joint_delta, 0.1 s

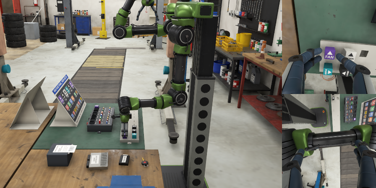R joints 0 78 130 0 111 0, 258 -223 1500, 0 0 -100, 100 0 0, 126, tips 0 -75 146, 12 74 147, -12 74 147. L joints 20 -6 100 -141 106 -102, 408 266 833, 0 0 -100, 0 -100 0, 36, tips 0 27 145, 12 -26 147, -12 -26 146. Torso joints 701. Base. Camera 358 1816 1647, -3 -94 -33, -100 2 2

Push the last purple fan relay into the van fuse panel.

L498501498499498501499t500500500i500500500m500500500 B500500500
